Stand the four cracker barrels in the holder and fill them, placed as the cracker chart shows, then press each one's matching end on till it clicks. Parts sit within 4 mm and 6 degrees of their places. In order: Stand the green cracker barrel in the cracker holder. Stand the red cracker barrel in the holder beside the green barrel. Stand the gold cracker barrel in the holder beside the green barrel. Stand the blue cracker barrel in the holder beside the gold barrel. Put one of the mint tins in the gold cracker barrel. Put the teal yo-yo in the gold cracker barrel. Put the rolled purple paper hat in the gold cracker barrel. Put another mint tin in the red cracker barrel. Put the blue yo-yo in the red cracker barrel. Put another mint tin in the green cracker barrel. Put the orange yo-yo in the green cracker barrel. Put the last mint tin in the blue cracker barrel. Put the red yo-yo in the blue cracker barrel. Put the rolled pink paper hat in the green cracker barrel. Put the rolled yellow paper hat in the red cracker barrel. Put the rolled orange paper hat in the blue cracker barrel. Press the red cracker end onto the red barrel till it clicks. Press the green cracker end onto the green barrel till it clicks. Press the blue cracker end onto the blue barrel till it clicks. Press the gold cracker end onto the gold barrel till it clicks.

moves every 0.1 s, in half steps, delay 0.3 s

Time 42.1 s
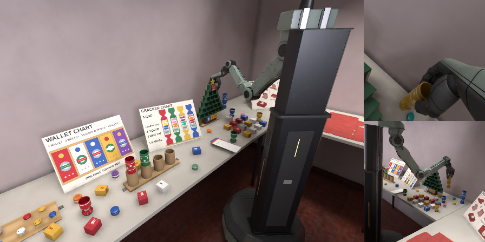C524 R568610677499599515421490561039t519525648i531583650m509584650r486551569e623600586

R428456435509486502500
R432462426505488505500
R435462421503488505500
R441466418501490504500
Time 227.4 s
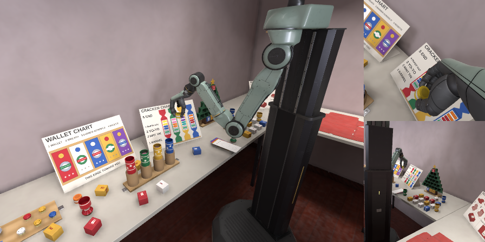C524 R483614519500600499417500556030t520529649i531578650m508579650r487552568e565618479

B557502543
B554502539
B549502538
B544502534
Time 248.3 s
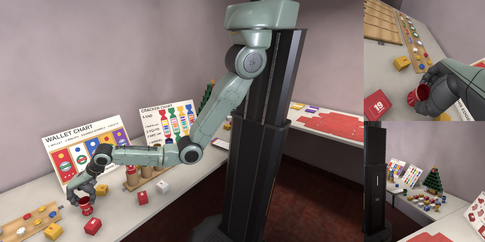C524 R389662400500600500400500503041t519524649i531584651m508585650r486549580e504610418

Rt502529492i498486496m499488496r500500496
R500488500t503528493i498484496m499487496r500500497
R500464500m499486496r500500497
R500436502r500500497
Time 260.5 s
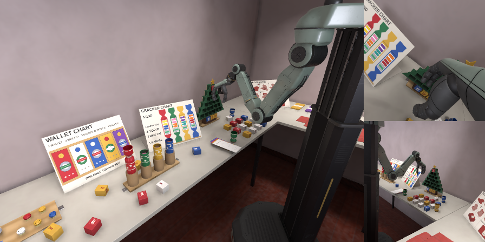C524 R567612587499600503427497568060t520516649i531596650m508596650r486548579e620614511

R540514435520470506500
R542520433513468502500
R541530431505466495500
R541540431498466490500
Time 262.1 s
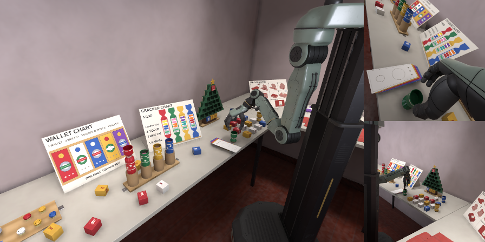C524 R589652549500600500401500512060t520516649i531596650m508596650r486548579e638624472

R500514500
R500530500498500498500
R500538498
R500536500
R500530500
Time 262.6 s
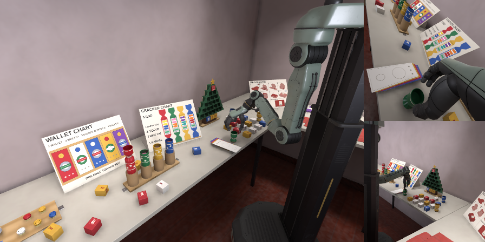C524 R589655549500600499401500512060t520516649i531596650m508596650r486548579e638624471

R500522500
R500512500
hold
hold
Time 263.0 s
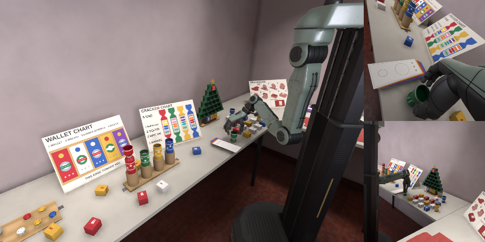C524 R589662549500600499401500512060t520516649i531596650m508596650r486548579e638624470

hold
Rt500504500i500496500m500496500
Rt500505500i500494500m500495500
Rt500505500m500495500
Rt500504500i500494500m500495500
Rt500504500i500493500m500495500
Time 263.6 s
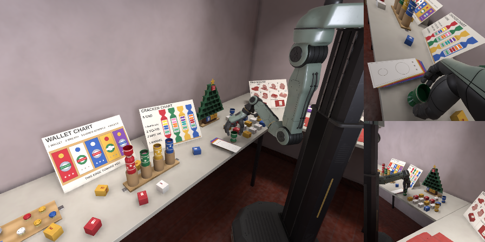C524 R589662549500600499401500512056t520518649i531594650m508593650r486548579e638624469

Rt500504500i500493500m500495500
Rt500504500i500493500m500495500
Rt499500500i500498500m500495500
Rt500506499i500496499m500498499
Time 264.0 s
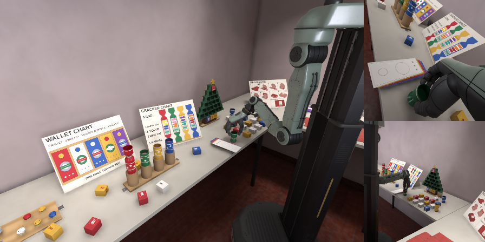C524 R589662549500600499401500512044t520523649i531585650m508587650r486548579e638624469

Rt501518496i499492497m499494497r500500497
Rt502528493i498487496m499490496r500500496
Rt503529492i498486496m499488496
R500486498i498485496m500487496r500500497
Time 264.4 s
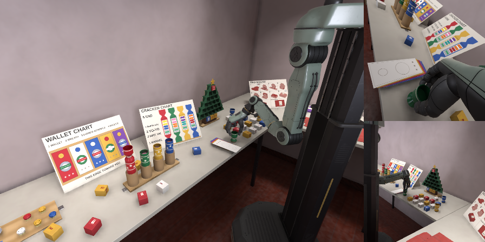C524 R589662549500600499401500512040t519524649i531582650m508584650r486548579e638624469

R498462498t503527493r500500497
R493438497i498484496r500500497
R486418491r500501497
R474410483
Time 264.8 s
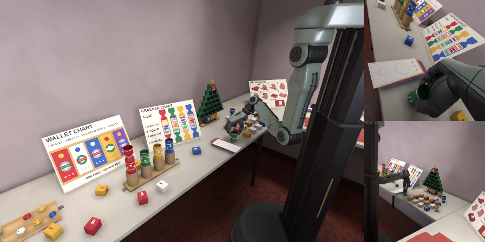C524 R589660549500600499401500512037t519527648i531582650m508584649r486549574e638624470

R458412474498502500500i498485496r500501497
R444418464496504501500
R436426458496504501500r500501498
R429436453
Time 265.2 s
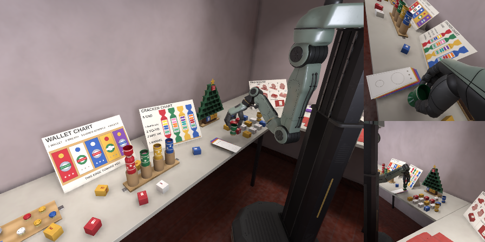C524 R585642546500600500401500512036t519526648i531581650m508583649r486549571e637624475

R423446450496504503500r500502499
R418456449496504503500
R416462445496504503500
R413466444496504503500
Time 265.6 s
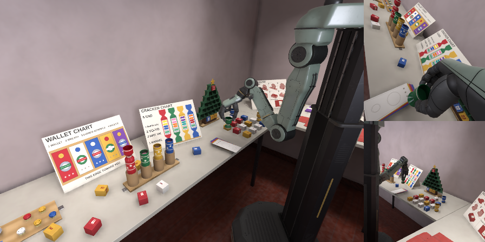C524 R570626537500600499401501515036t519526648i531581650m508583649r486551568e632624481

R413472444496504503500
R413478444496504503500
R411480442496506503500
R409482443496506503500
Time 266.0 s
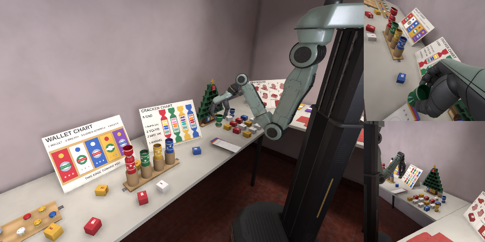C524 R551618525500600496402500518036t519526648i531581650m508583649r486552568e623622485

R409486443496504503500
R411488442496504503500
R411490442496504503500
R409492443496504503500
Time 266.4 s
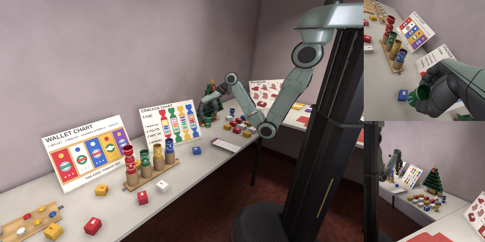C524 R531614512499600494403500522036t519526648i531581650m508583649r486552568e611620485

R409494443496504503500
R409496441497504505500
R409496441499506504500
R409498443498506502500
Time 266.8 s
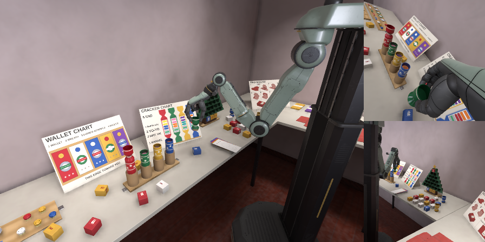C524 R511612500498600492403500526036t519526648i531581650m508583649r486552568e598616483

R409500443496504503500
R409502443496504503500
R411502442498504502500
R411502442498504502500
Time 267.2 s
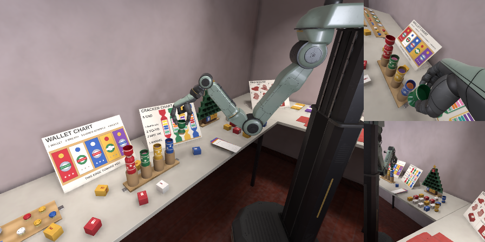C524 R491611487497599490404500529036t519526648i531581650m508583649r486552568e586610478

R409506443496506503500t504528493
R409508445
R414512446499504504500
R421514451499504504500
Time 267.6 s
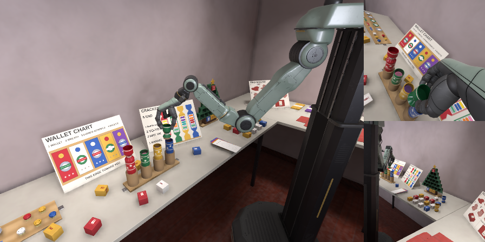C524 R471611474497599488405501532036t519526648i531581650m508583649r486552568e573601473

R435520460498504502500
R454524473498504502500
R475530485
R489526496
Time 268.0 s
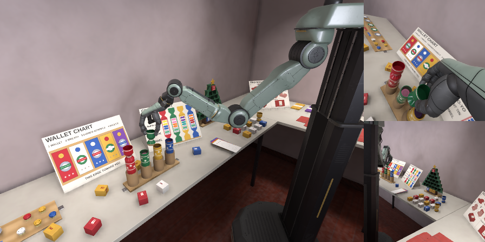C524 R453613462496599487406501535036t520527648i531581650m508583649r486552568e562591467

hold
R500504502
hold
hold
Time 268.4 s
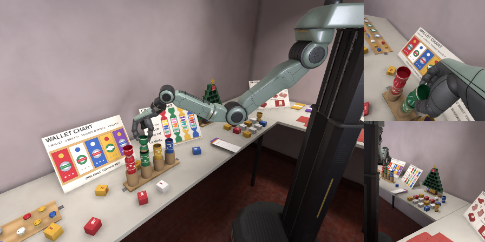C524 R447618459495599486407501537037t520526648i531582650m508583649r486552568e562590466

R499498504498500500500
R497498507496500501500
R499504506
R500512502
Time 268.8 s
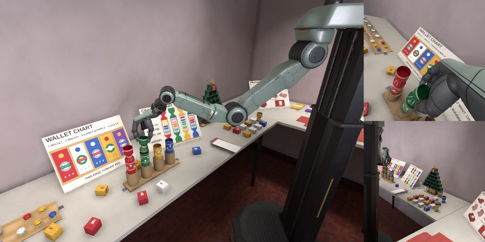C524 R447619459495599486407500537037t520526649i531582650m508583649r486552568e562590466

R500512500
R500506500
R500504500504500499500
R500502500507500496500
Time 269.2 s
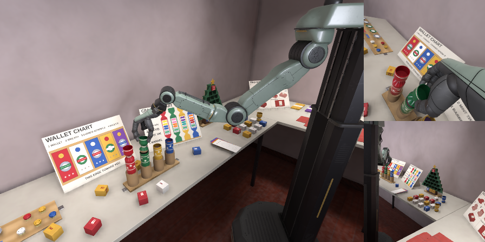C524 R447620460494599484407501537037t520526649i531582650m508583649r486552568e562591467

R499500494511500496500
R496502489515500495500
R495504487515500495500
R495506487513500495500
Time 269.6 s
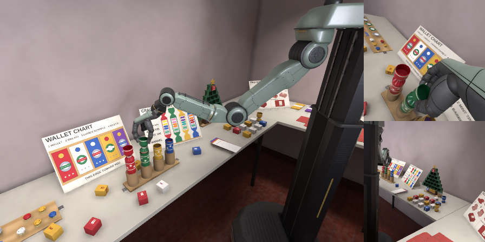C524 R447621460496599488407501537037t520526649i531582650m508583649r486552568e561589466

R497508495
R500512498
R502516500500500500500
R502518500
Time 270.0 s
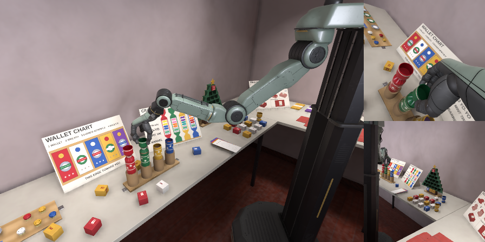C524 R446622458500600498407500537037t520526649i531582650m508583649r486552568e559586462

R500526500
R500530500
R500530500
R500526500t502528492r500500499
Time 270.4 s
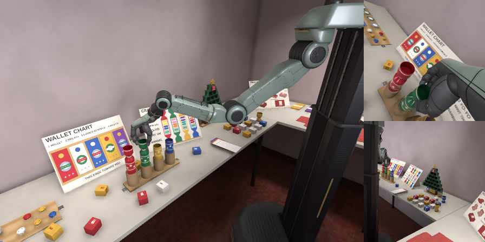C524 R446623458499600499407500537037t520526649i531582650m508583649r486552568e559587462

R500516500
R502504500
R500494500
R500486500
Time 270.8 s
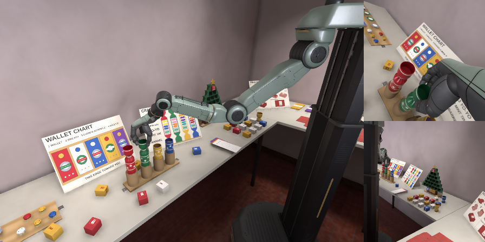C524 R446624458499600498407500537037t520526648i531581650m508583649r486552567e559586462

R502486500
R502492500
hold
hold
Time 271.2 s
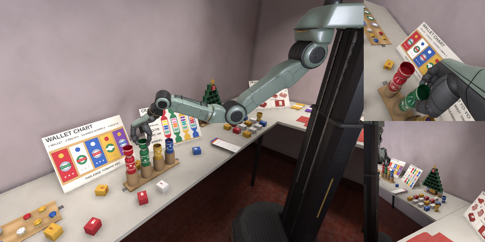C524 R446622458500600499407500537037t520526648i531582650m508583649r486552567e559586462

hold
hold
hold
R500506500
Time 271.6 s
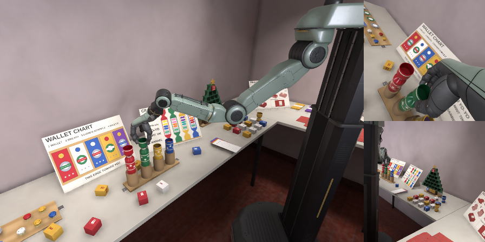C524 R446622458500600499407500537037t520526648i531582650m508583649r486552567e559586462

R500514500
R500512500
hold
hold
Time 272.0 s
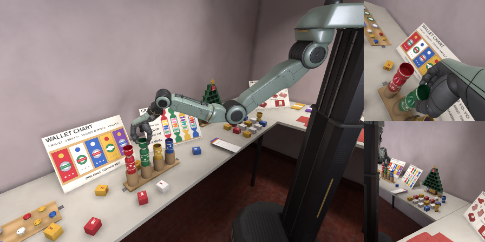C524 R446623458500600499407501537037t520526648i531582650m508583649r486552567e559587462

Rt501514497i499492498m500494498
Rt500501500i500499500m500499500
Rt500499500i500501500m500501500
hold
Ri500501500m500501500
Rt500499500i500501500m500501500
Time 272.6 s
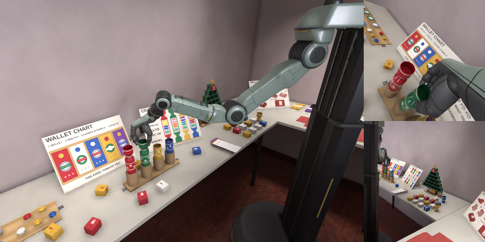C524 R446623458500600499407500537041t520524648i531583650m508585650r486552567e559587462

Rt500496500i500505500m500505500r500500501
Rt500492500i499512500m500510500r500498506
Rt500492500m500510500
Rt500496500m500505500r500499506
Rr500499506
Rt500501500r500499506
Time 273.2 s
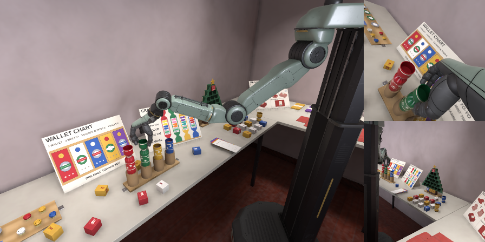C524 R446624458500600499407500537058t519517648i531594650m508594650r486550572e559587462

Rr500499504
hold
hold
hold
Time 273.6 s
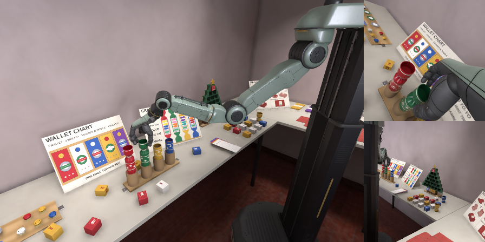C524 R446624458500600499407500537060t519516648i531596650m508596650r487549579e559587462

R500486500
R500464500
R503438504
R508416511500500502500
R519408525499502504500
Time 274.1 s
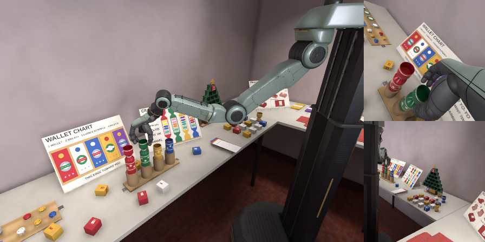C524 R446620458500600499407500537060t519516648i531596650m508596650r487549579e559586462

R537418542499504504500
R551436561499506506500
R560456576500506508500
R567478582499508506500
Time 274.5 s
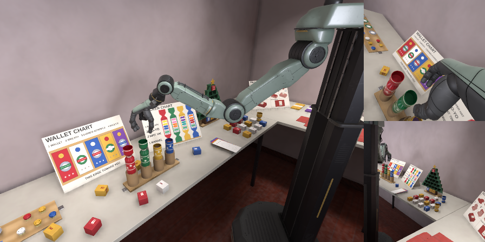C524 R451602463496600498408497538060t519516648i531596650m508596650r487549579e558586464

R568496584499510506500
R568506586499510506500
R568512586501510506500
R566514587503512504500
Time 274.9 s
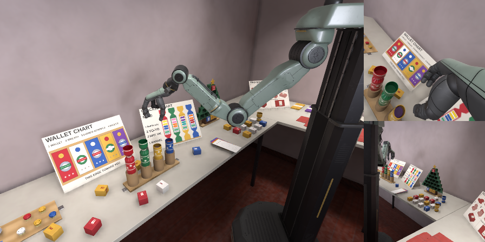C524 R465595480489599498410491544060t519516648i531596650m508596650r487549579e567596472

R566514587503516504500
R566510587503518504500
R564506587503520504500
R564504587505522503500
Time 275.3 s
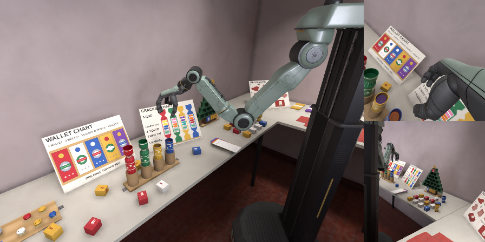C524 R479597498484599500415486551060t519516648i531596650m508596650r487549579e579605479

R564502587507524503500
R566500587507524503500
R568500584506524501500
R569500582506524501500
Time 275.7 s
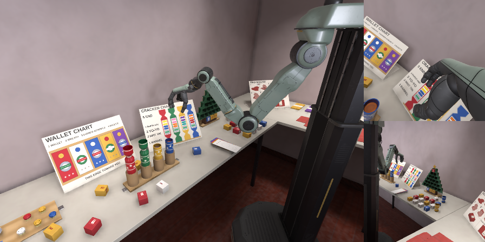C524 R494598517480598506425481564060t519516648i531596650m508596650r487549579e588610484

R569500582506524501500
R571500580506522501500
R572500577504522501500
R574504577504522501500
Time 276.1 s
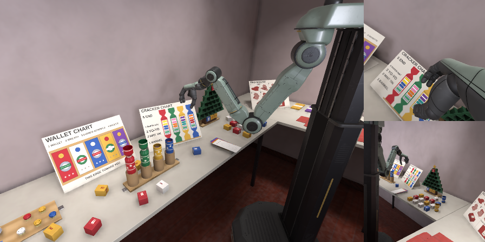C524 R509598536480597513438477575060t519516648i531596650m508596650r487549579e596614488

R574506577506520499500
R574508575504520499500
R574508575504520499500
R574510575504520499500
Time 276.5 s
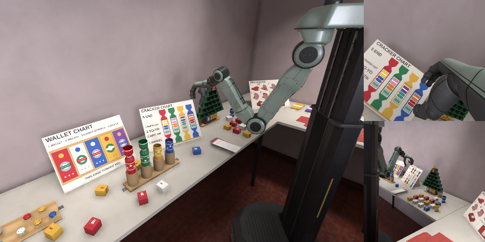C524 R526598553482596519451474583060t519516648i531596650m508596650r487549579e604616491

R574510575502520498500
R572512575500520498500
R571512578500520498500
R571514578500520498500
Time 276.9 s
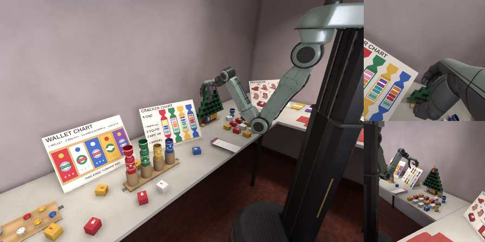C524 R543600569485596523463473589060t519516648i531596650m508596650r487549579e611618494

R569516578500520500500
R567518579500518500500
R567522580498516498500
R565526581498514498500
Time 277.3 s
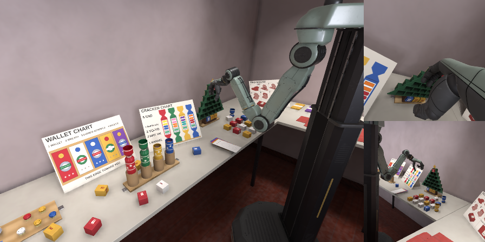C524 R559604586489597524477474594060t519516648i531596650m508596650r487549579e615618499

R563530581496514499500
R561532582496512499500
R559536580496510499500
R557538580494510499500
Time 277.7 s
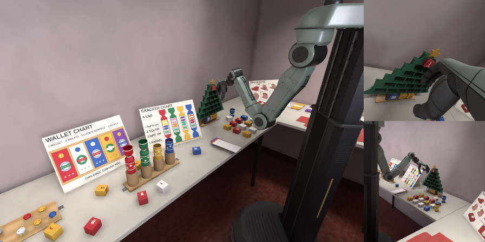C524 R574609604492597521487478597060t519516648i531596650m508596650r487549579e619616506

R555538583492508500500
R554534585491506498500
R554528589493506497500
R553522591493504497500
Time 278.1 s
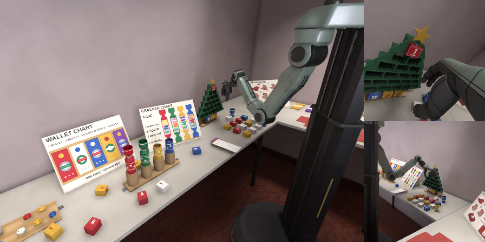C524 R587618621494599516494484599060t519516648i531596650m508596650r487549579e622613515

R553520591491504498500
R551524590491506498500
R548532586493506495500
R542542577495504495500
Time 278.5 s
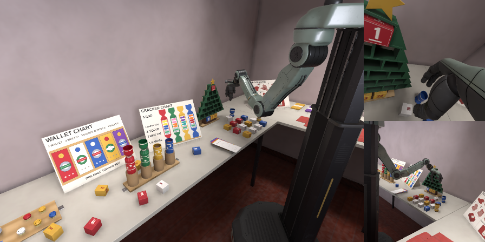C524 R600624641496600508497492600060t519516648i531596650m508596650r487549579e625605530

R533552565497504496500
R529560553497504496500
R520568537
R511570522500502498500
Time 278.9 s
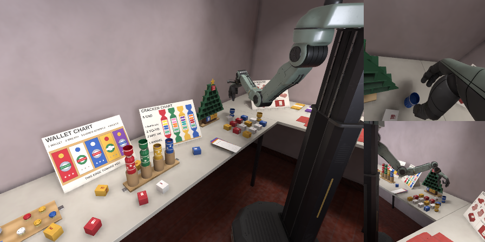C524 R610633658499600502501498600060t519516648i531596650m508596650r487549579e627594543

R504564511
R499550506
R498530500
hold
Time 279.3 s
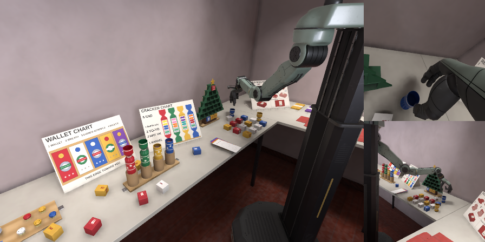C524 R614648664500600499503501600060t519516648i531596650m508596650r487549579e628589548

hold
hold
R498504498
R498516498
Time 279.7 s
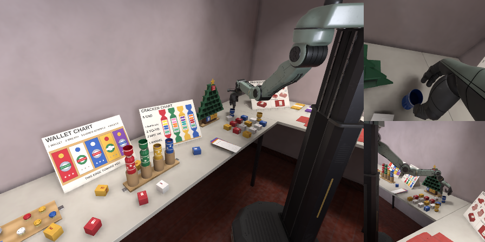C524 R614651664500600500503500600060t519516648i531596650m508596650r487549579e628589548

R498528498
R498536500
R498538500
R500532498
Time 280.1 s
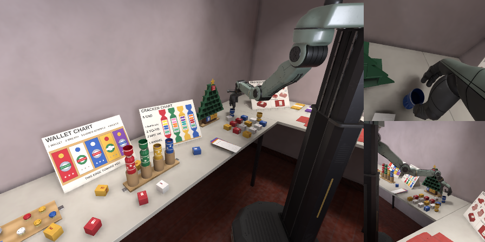C524 R614655664500600500503500600060t519516648i531596650m508596650r487549579e628589548

R500522500500500502500
R500512500
hold
hold
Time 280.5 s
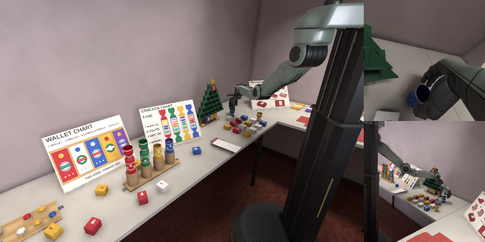C524 R613662664500600500503500600060t519516648i531596650m508596650r487549579e628587550

hold
Rt500504500i500496500m500497500
Rt500505500i500495500m500495500
Rt500505500i500495500
Rt500504500i500494500m500495500
Rt500504500i500494500m500495500
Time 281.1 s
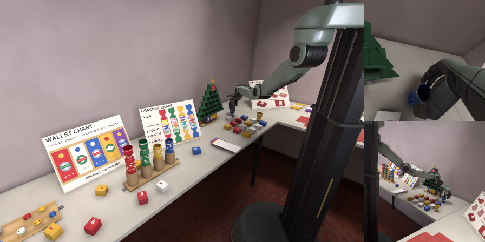C524 R613662664500600500503500600056t519518649i531593650m508594650r487549579e628587550

Ri500494500m500495500
Rt500504500i500494500m500495500
Rt500499500i500499500m500495500
Rt500504499i500497499m500499499
